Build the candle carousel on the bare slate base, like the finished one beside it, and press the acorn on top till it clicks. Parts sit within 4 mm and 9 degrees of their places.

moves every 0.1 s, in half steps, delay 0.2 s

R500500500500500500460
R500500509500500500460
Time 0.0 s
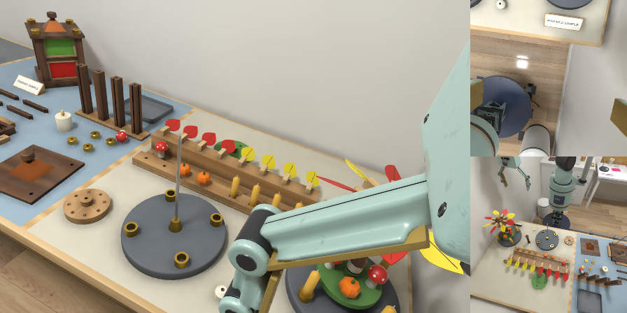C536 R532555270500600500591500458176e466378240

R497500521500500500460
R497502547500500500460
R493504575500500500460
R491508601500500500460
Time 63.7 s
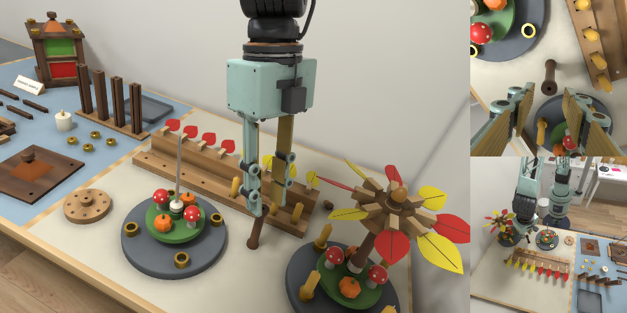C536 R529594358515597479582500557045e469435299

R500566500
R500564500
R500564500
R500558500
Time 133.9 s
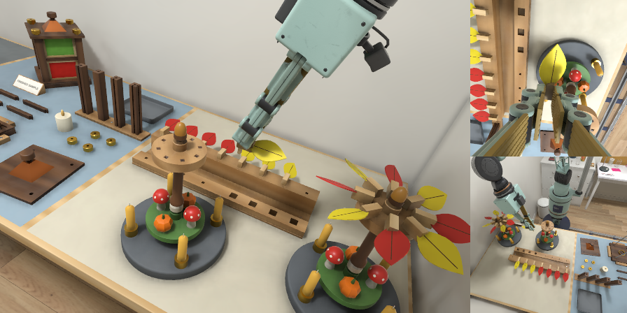C536 R514562363468593519452501412011e472423274

R435478461498562501500
R443482464498554501500
R456488471498544501500
R464490478499534503500
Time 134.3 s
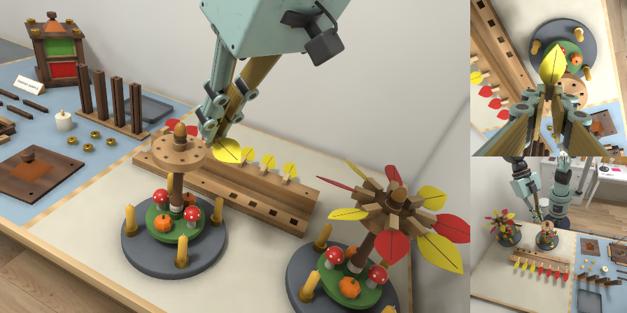C536 R498556353482593533413501450011e448409251

R477494485499524503500
R485496492498514501500
R494500496498506501500
hold
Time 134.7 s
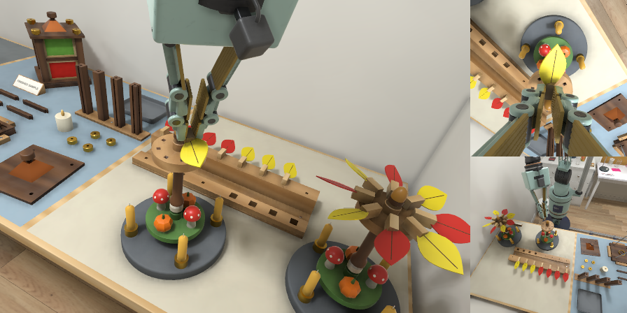C536 R492554349490592537404501472011e440407244

hold
R500498500
hold
hold
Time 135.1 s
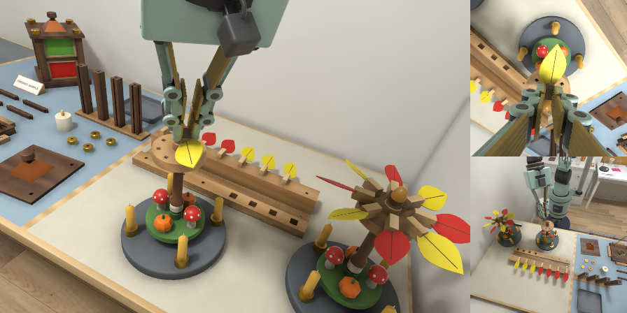C536 R491554349490593536404500473011e440407244

hold
R498512501
R499526503500502500500
R500534504
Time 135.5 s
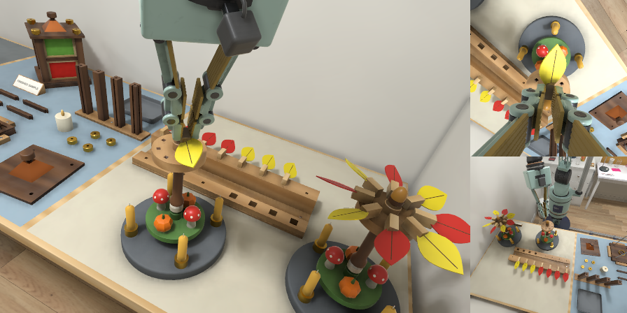C536 R491554349490593536404500473011e439407244

R501530502
R500524500
R500518500
hold
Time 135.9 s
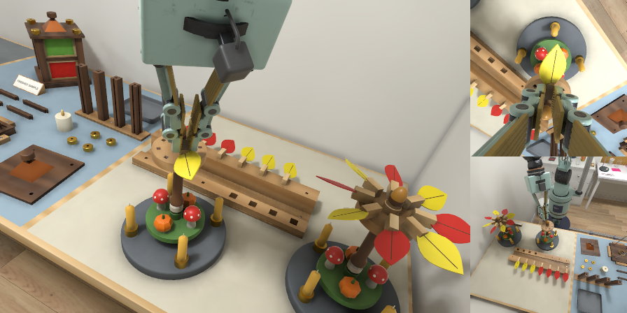C536 R491561349490593536404500474011e442408247

R500504500
hold
hold
hold
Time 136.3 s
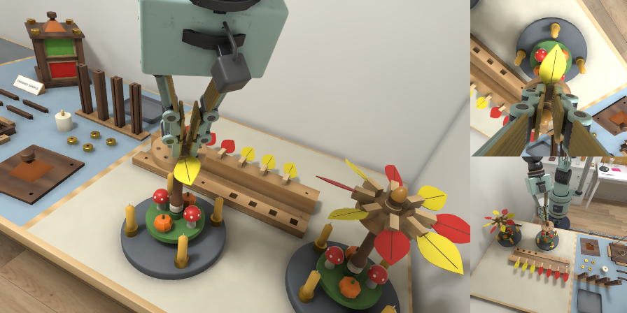C536 R491562349490593536404500474011e443408248

hold
hold
R500502500
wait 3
R500504500
R500508500
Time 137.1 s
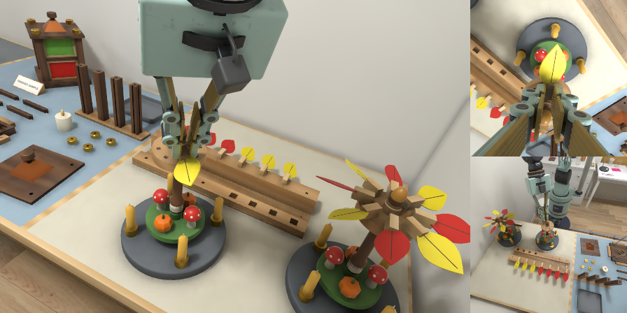C536 R491562349490593536404500474011e443408248

R500510500
R500508500500500500510
R500504500500500500508
hold
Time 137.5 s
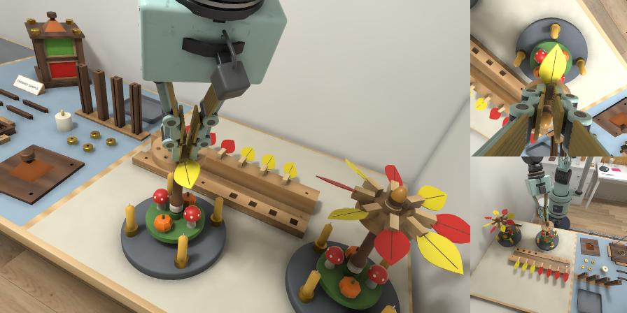C536 R491564349490593536404500474011e443408249

hold
R500498500
R500486500
R501472502
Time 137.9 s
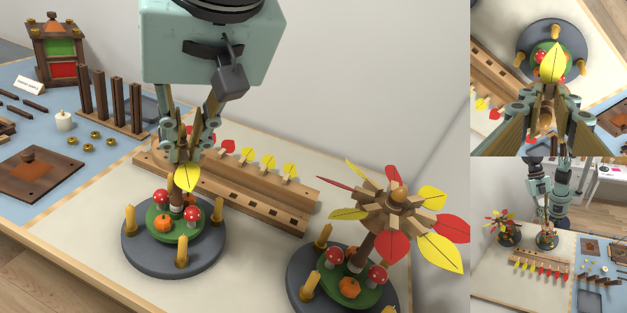C536 R491564349490593536404500474019e444408249

R505460502497496499500
R513460507496488500507
R529470517492472497500
R545486527488456495500
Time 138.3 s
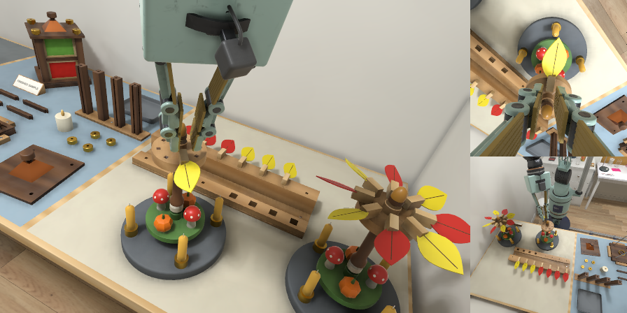C536 R492558350490593535404501472019e442408247

R558498535483440493500
R564504542481430489500
R559518551483426484500
R549532556484426481500
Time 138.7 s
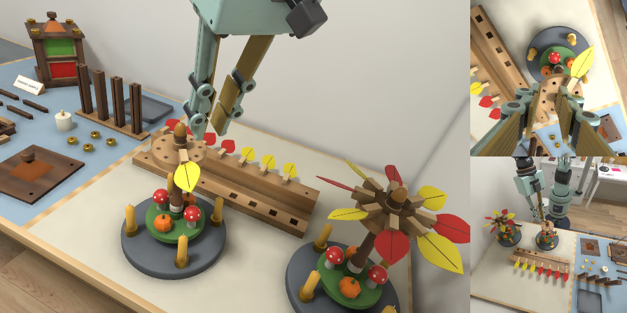C536 R501555355484596522419500441026e449411256

R536546562486426478500
R528554569490426476500
R520560571495424476500
R519564573498424474500
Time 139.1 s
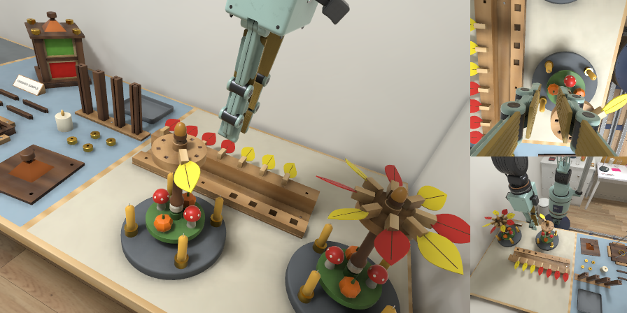C536 R511562366489599503460499408026e460420276

R518568571503426474500
R518566571506426472500
R516564572510424475500
R516564575512424476500
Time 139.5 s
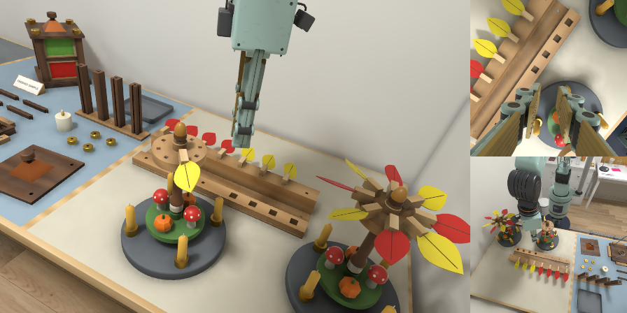C536 R516576383507600500518499402026e461429295

R518564571515426477500
R517564570519428479500
R514554563520434483500
R512548554518442486500
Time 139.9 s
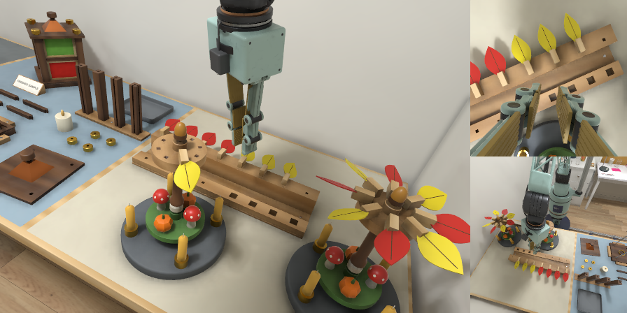C536 R519589397518597514565499424026e462434303

R509538545517452489500
R507532537514462493500
R505522524512476496500
R505514515508486498500
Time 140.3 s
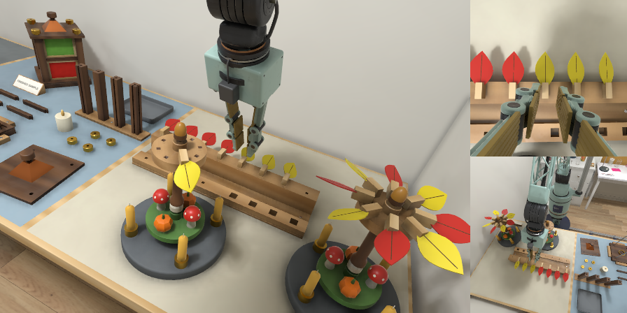C536 R521597407517594529587499451026e466438306

R501504506505492497500
hold
R498500501
hold
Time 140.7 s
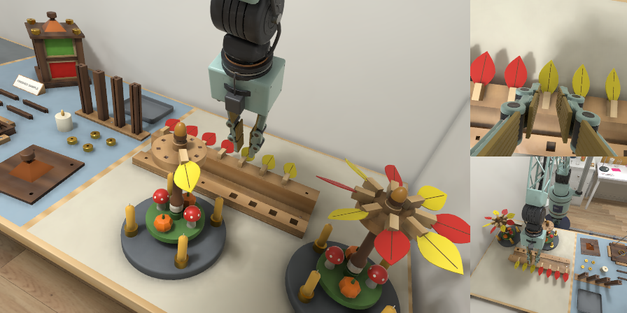C536 R522599409516593534591499458026e467438306

R500502500
R500508500
R500516500
R498526501
R498530501499500503500
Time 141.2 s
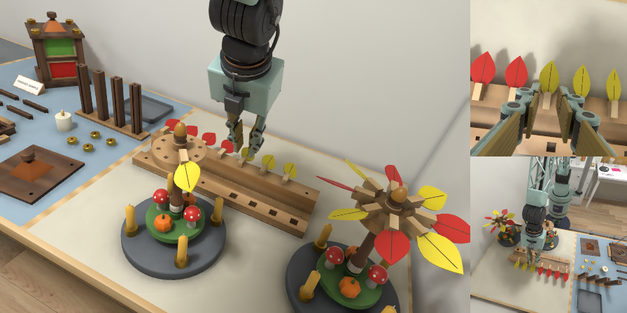C536 R522600409516593534590500457026e468439307

R500526500
R502518499500500500474
hold
hold
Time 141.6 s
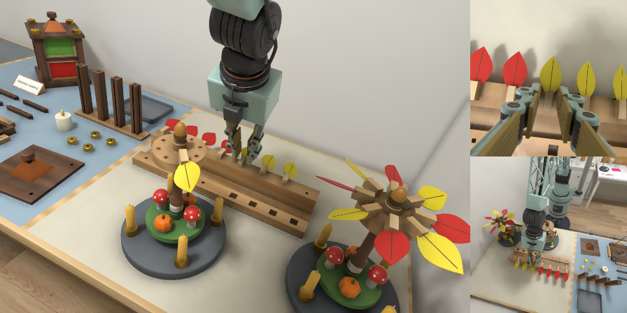C536 R522606409515593534590500457026e469442310

hold
hold
hold
R500498500
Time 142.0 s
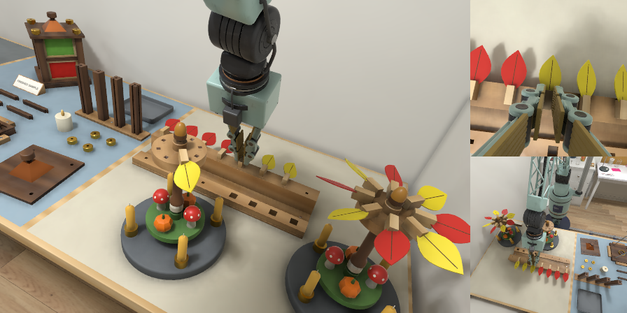C536 R522606409516593534590500457012e469442310

R500488500
R500476500
R500460500
R497450499
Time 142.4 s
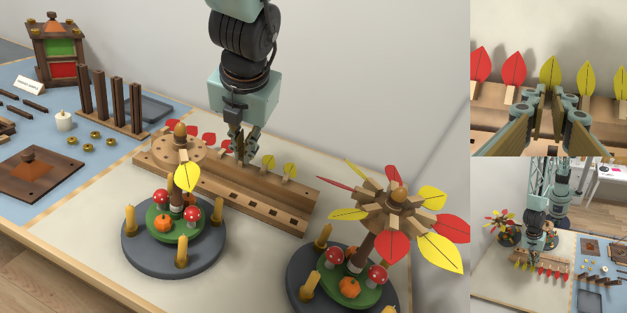C536 R522605409516593534590500457011e469441309

R491448496500492500500
R486452489500482500500
R477458480500470500500
R468460476501460502500
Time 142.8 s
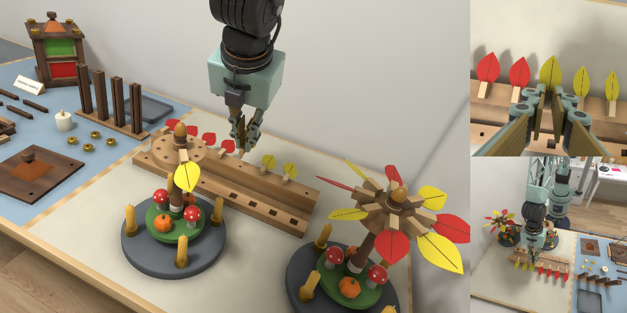C536 R520594408515593535593499463011e466435303

R461460472499454503500
R460460469499450503500
R457456468499448503500
R453450465499444503500
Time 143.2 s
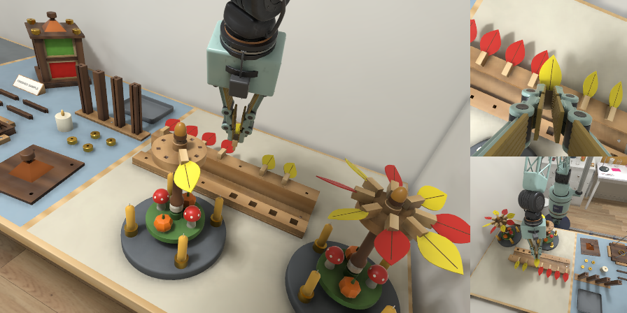C536 R513585402504593538600499493011e464430294

R445442458497434504500
R440436452497426504500
R436432449497422504500
R435434452497422504500
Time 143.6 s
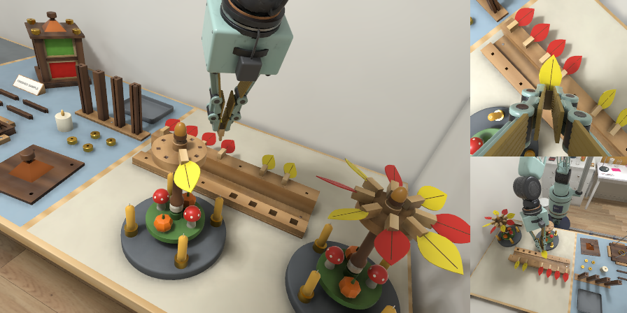C536 R503575395490593536595498530011e462425287

R434434450496422504500
R438438448496422504500
R443442446496420504500
R451454439497422504500
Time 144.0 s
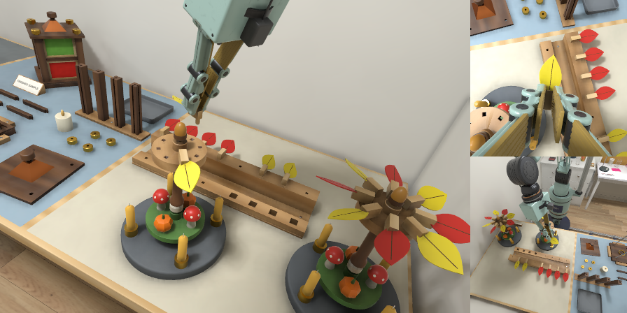C536 R489560384472593524561498579011e458420279

R462472430496422504500
R473486424496428504500
R484498429495436503500
R490502436495444503500
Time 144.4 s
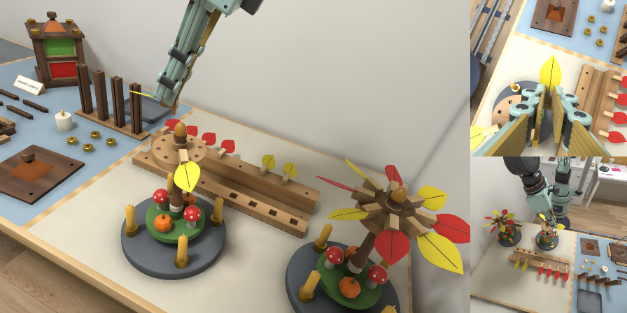C536 R480553370464593506512498599011e456419277

R494506449496454500500
R498506461496468500500
R498504474497480499500
R499504485498488501500
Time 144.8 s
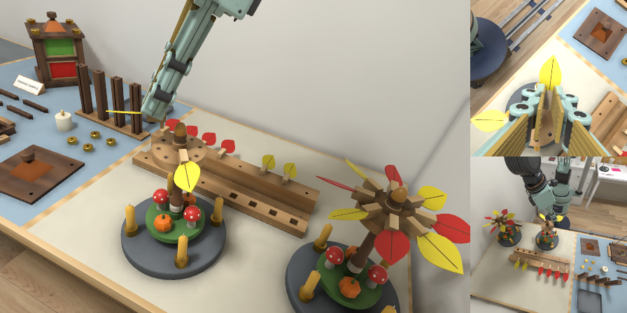C536 R479554359463593493479499598011e455419277

R499502494498494501500
hold
hold
R502512499500502500500
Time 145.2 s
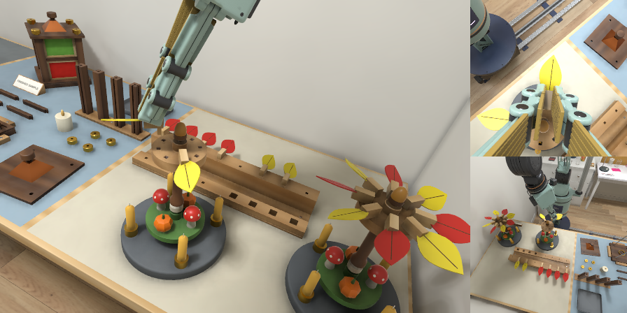C536 R479554357464593490474500596011e455419277

R501526497500504500500
R501534497
R499530498
R500522500
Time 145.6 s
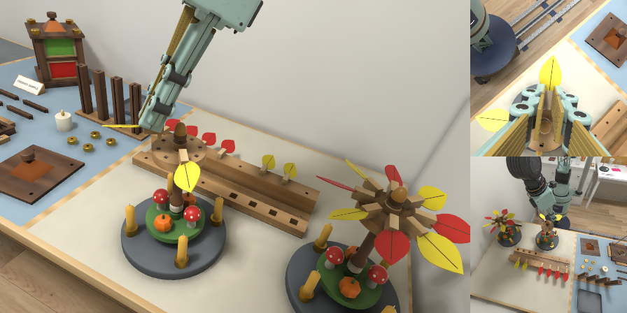C536 R479558357463592490475500597011e456420279

R500518500
hold
hold
R501500502500502500500
